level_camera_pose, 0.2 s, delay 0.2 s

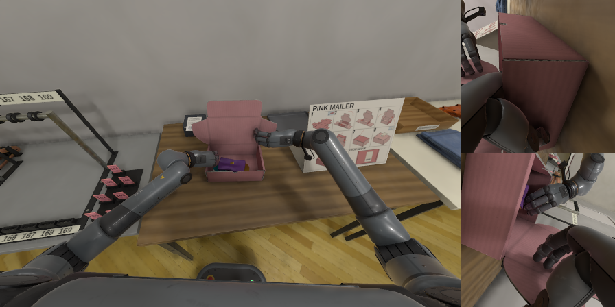R 152 457 504, -34 35 88, -93 1 -36, 65, tips 17 5 123, 27 86 125, 6 87 125, -16 87 121. L -99 567 452, 2 70 71, -100 4 -1, 4, tips 17 -36 123, 24 -55 124, 6 -56 123, -13 -56 121. Base. Head 2 49. Camera 1381, 0 76 65, 100 0 0
R538614376466535588407501464065t500500500i500500500m500500500r500500500 L475642363502570571400504499004t500500500i500500500m500500500r500500500 B500500500 E500500

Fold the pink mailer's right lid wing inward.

R537614372494535594400500494062t500504501 L475644363502571571400504499000t507469485i499515493m500507497r501506498
